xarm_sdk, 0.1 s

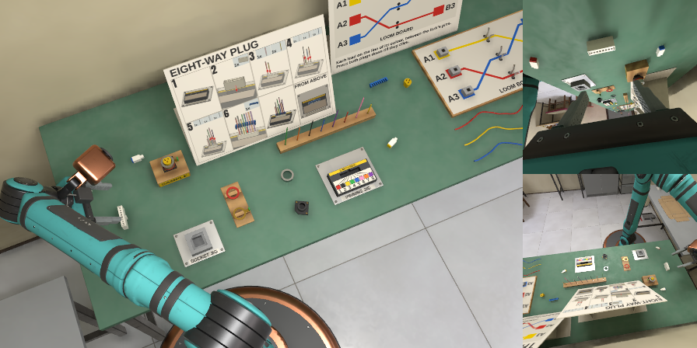R 446 273 127, 14 -66 -74, 98 21 0, 80. Camera -30 -27 1392, 37 -5 -93, -14 -99 0
arm.set_servo_cartesian([445.8, 272.8, 127.4, 179.9, 42.1, 101.9])
arm.set_gripper_position(618)

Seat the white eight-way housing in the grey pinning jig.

arm.set_servo_cartesian([452.4, 295.8, 96.7, 179.8, 43.3, 98.8])
